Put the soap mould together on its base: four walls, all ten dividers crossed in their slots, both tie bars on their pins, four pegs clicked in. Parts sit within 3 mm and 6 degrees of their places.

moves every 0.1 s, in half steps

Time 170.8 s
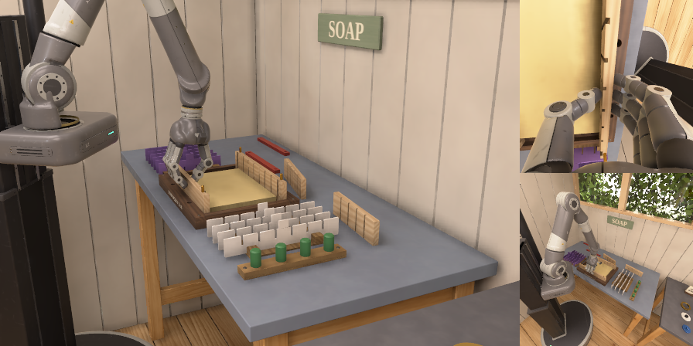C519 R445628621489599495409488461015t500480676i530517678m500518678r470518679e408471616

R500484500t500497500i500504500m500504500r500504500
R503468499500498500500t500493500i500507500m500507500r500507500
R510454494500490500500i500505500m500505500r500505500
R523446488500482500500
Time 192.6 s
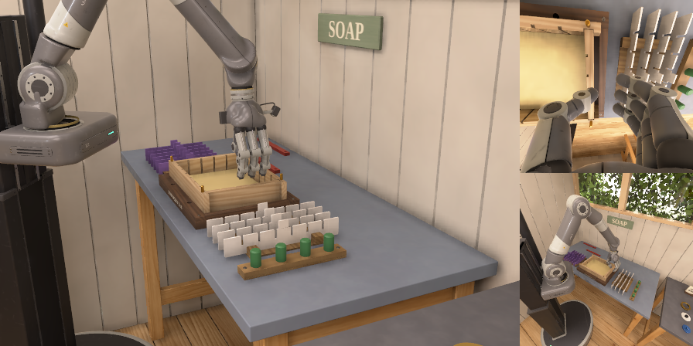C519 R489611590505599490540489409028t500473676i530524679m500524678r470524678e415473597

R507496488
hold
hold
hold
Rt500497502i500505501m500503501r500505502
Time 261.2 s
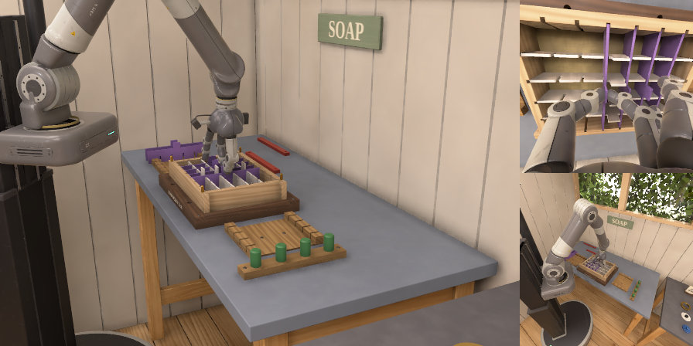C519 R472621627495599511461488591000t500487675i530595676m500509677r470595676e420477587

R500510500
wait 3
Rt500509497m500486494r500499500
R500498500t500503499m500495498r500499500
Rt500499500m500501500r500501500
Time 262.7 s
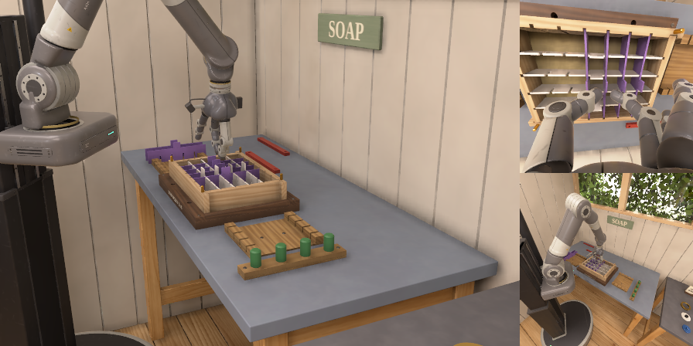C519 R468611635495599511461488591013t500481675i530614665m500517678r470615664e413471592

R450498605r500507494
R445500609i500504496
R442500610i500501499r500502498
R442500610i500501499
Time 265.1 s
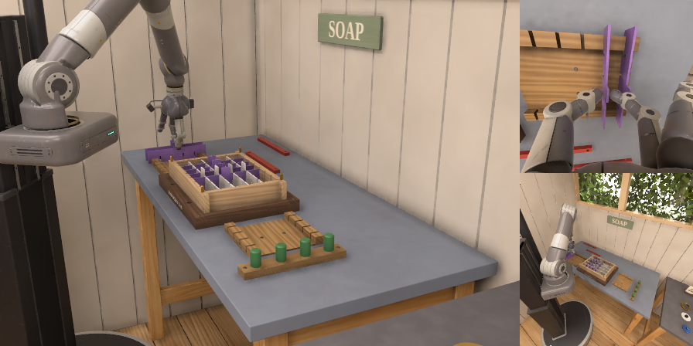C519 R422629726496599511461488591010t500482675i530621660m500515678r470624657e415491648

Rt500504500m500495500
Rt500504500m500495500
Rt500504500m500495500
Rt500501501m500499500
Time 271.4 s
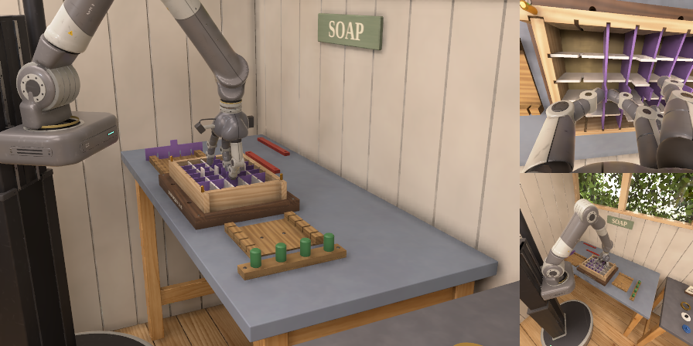C519 R476621618496599511461488591003t500485676i530595676m500511678r470595676e420477585

R499470502t500495500i500509496m500507500r500508496
R492458514i500517491m500506500r500517491
R485452529t500498501i500517490r500517491
R473466554i500516489r500516489
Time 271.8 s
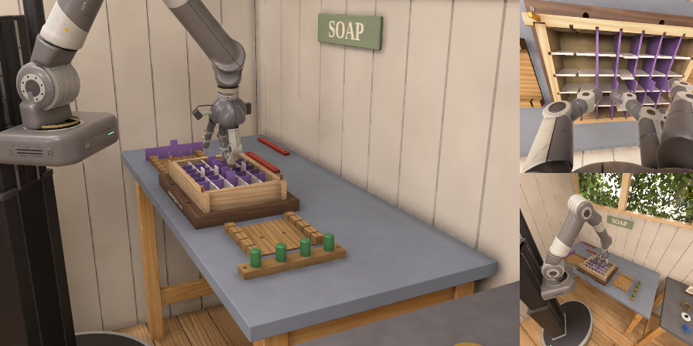C519 R474613621496599511461488591013t500481675i530609669m500517678r470609669e414473587

R462488577i500514489r500514489
R452498597i500511492r500511491
R446500612i500507494
R444500615r500504497e493496556
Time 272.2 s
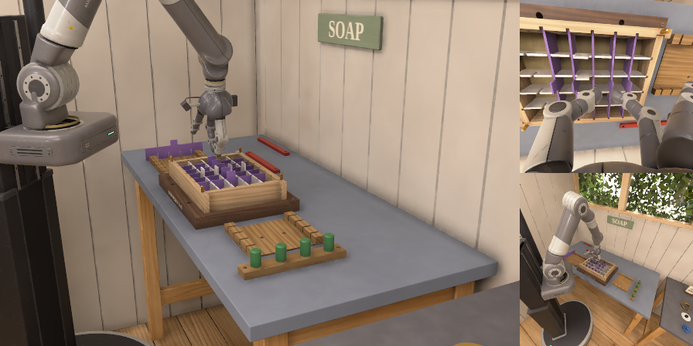C519 R462611645496599511461489591014t500480676i530623658m500517678r470623658e411470596

R444500615
R444498615i500505496
R443498613i500505496
R443500613
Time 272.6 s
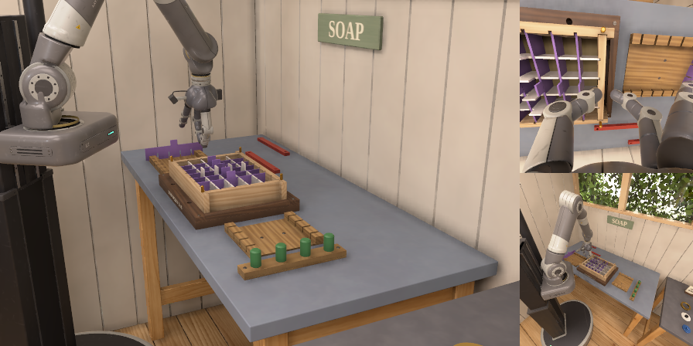C519 R450611670496599510461489591014t500480676i530623658m500517678r470625657e410471608

R444500615
R444500615
R442500614
R442500614500498500500
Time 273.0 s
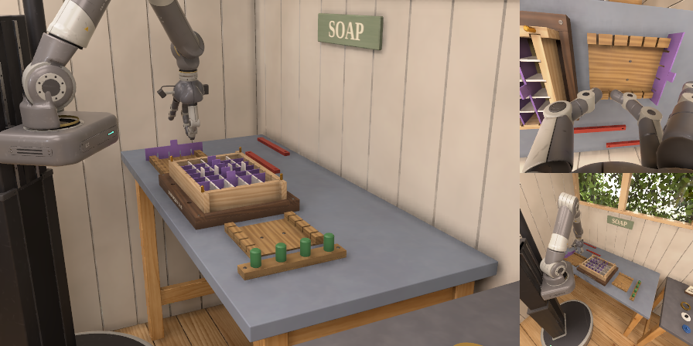C519 R437611696496599510461489591014t500480676i530624657m500517678r470625657e410474622

R444498615
R445500614
R444504611502500501500
R449516602
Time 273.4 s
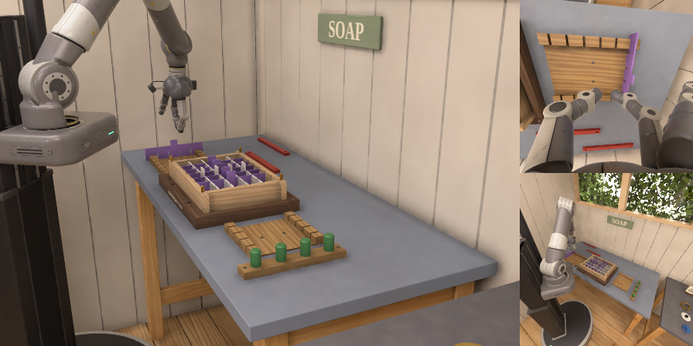C519 R425612722495599510460489591014t500480676i530625657m500517678r470625657e409480638

R456534590
R468560567
R480574542
R491562520
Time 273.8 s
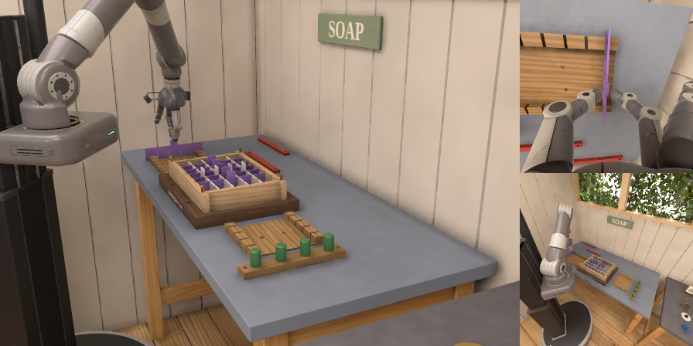C519 R418623734495599509460490591014t500480676i530625657m500517678r470625657e410491652

R498540503
R501518498
hold
hold
hold
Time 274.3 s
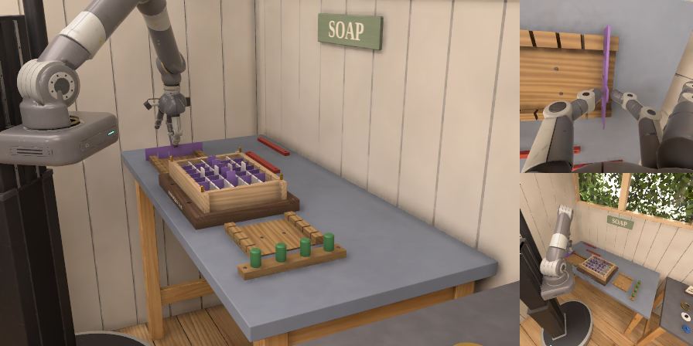C519 R418629735495599510460489591014t500480676i530625657m500517678r470625657e411494655

Rt500505500m500495500
hold
Rt500505500m500495500
Rt500505500m500495500
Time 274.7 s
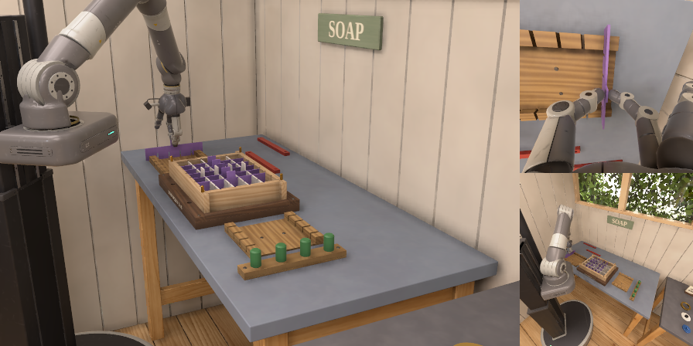C519 R418629735495599510460489591004t500485676i530625657m500513678r470625657e411494655

Rt500505500m500495500
Rt500505500m500495500
Rt500503499m500495498r500499501
Rt500507496i500497503m500487494r500496503
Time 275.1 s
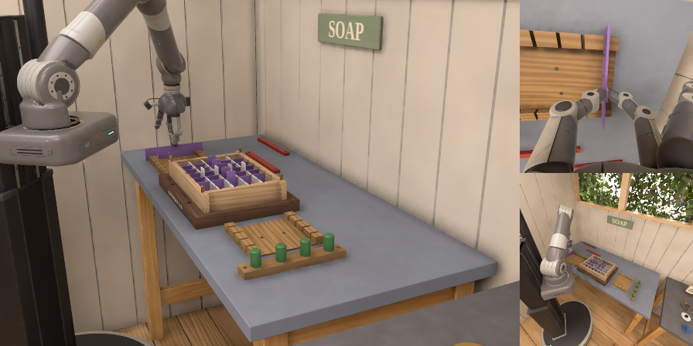C519 R418628735495599510460489591000t500487677i530625657m500511679r470625657e411494655

Rt500512494i500493506m500480490r500492507
Rt500513494i500492506m500480490r500493506
R501492498t500513494i500492506m500480490r500492506
R501480498i500492506r500492506
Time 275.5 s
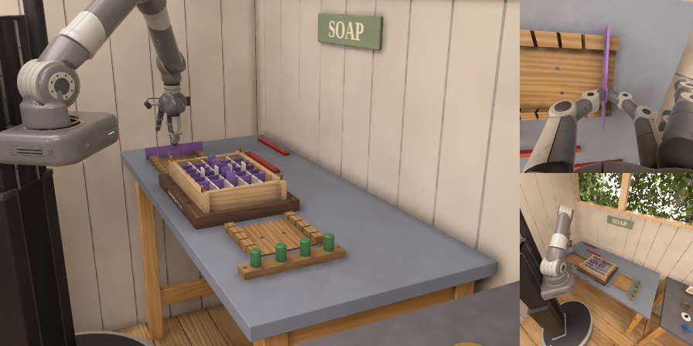C519 R418627735495599510460489591000t500488676i530615664m500510678r470615665e411494654

R501456498i500492505r500492506
R500428496i500492505r500492505
R506410485i500492505
R515404467i500492505r500497502
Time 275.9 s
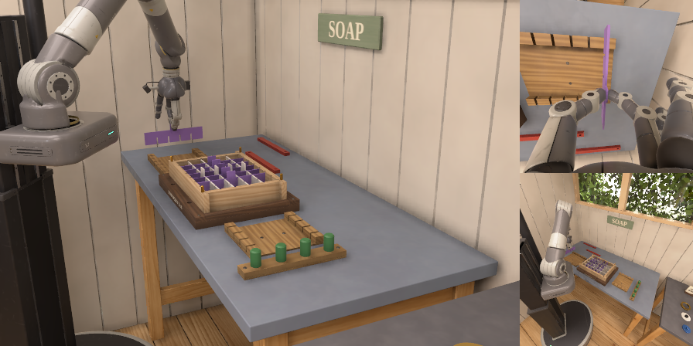C519 R419611733496599511460488591000t500488676i530606671m500510678r470606671e408486648

R526416444i500492505r500495503
R539440421i500493504
R548466403r500497501e488458430
R554486393r500498501
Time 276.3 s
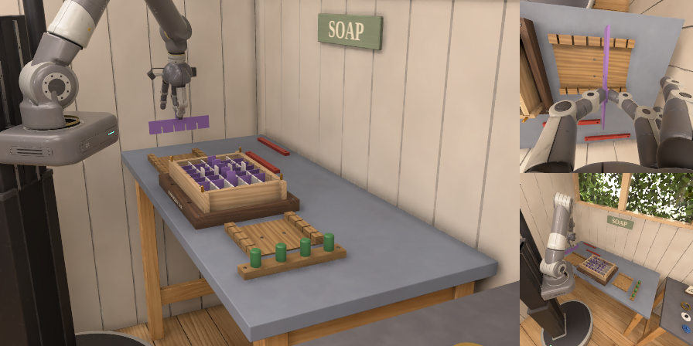C519 R428600714496599511460488591000t500488676i530598675m500510678r470602673e405475632

R554498388
R555500386r500496502
R555500386i500499500r500497501
R554500388
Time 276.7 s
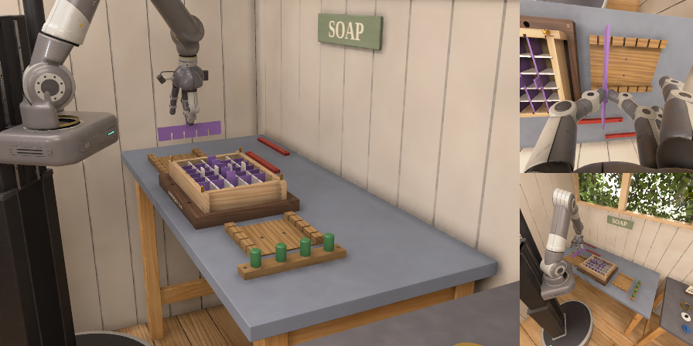C519 R441600689496599511460488591000t500488676i530597676m500510678r470598675e404469617

R554500388i500499500r500498501
R554500388i500498501m500480490r500497501
R554500388
R554500388
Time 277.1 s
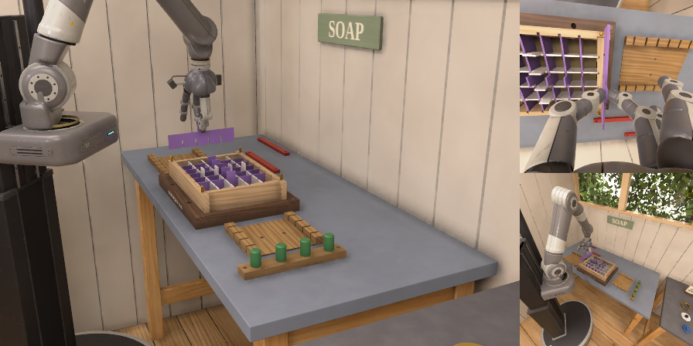C519 R453600664495599511460488591000t500488676i530595676m500510678r470595676e402467606

R554500388
R556500389
R554500388
R554500388
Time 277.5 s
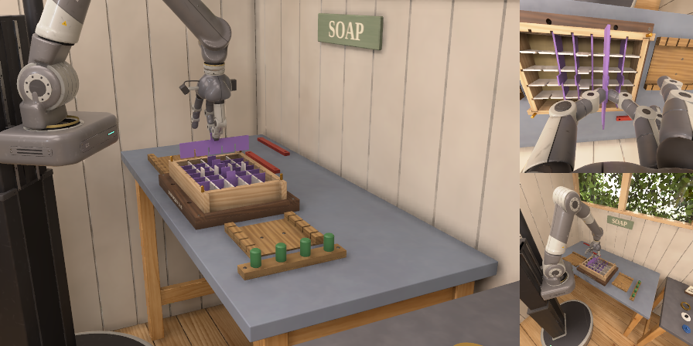C519 R464600642495599511460488591000t500488676i530595677m500510678r470595676e402466598

R554500388
R555500391
R551508398
R542522413
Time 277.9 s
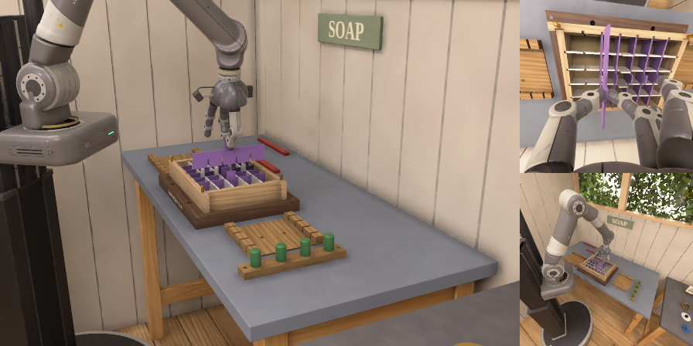C519 R477601616495599511460488591000t500488676i530595677m500510678r470595676e406468589

R531530435
R520532458
R511522477
R502510492500500500500
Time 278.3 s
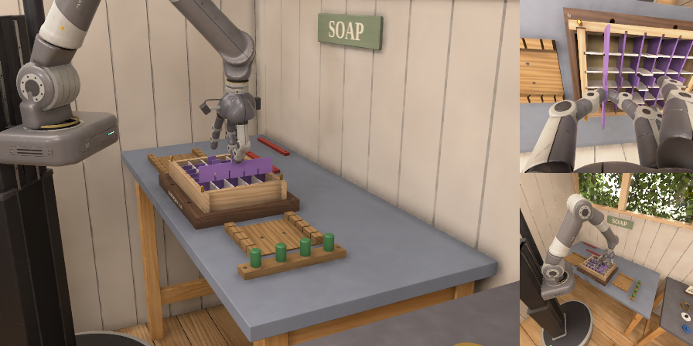C519 R481607607495599511460488591000t500488676i530595677m500510678r470595676e412472585

hold
hold
hold
R500500500500500496500
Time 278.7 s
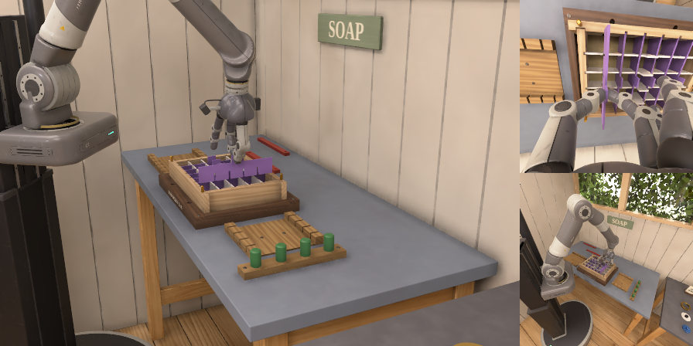C519 R481607607495599511460488591000t500488676i530595677m500510678r470595676e412472585

R499502502502500492500
R499508502
R500512500
R497510498502500501500
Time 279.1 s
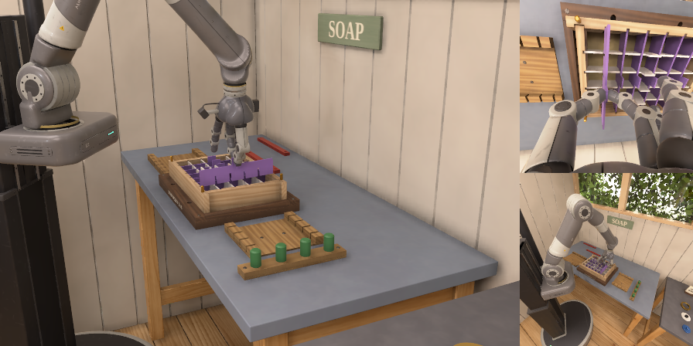C519 R481609608498599512460488591000t500488676i530595677m500510678r470595676e412472584

R494506499
R497510498499500502500
R502514501498500503500
R503510502498500503500
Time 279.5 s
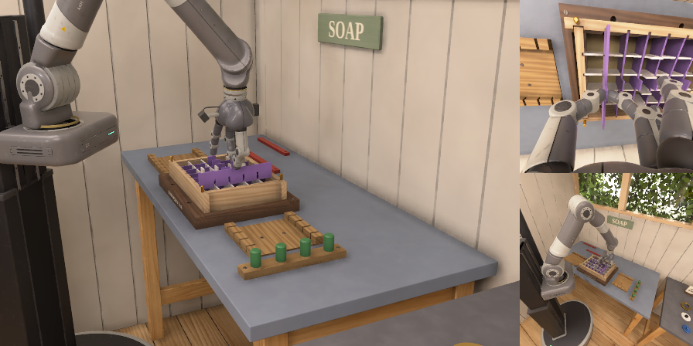C519 R480611608497599512460488591000t500488676i530595677m500510678r470595676e414473584

hold
hold
hold
R502512501501500503500
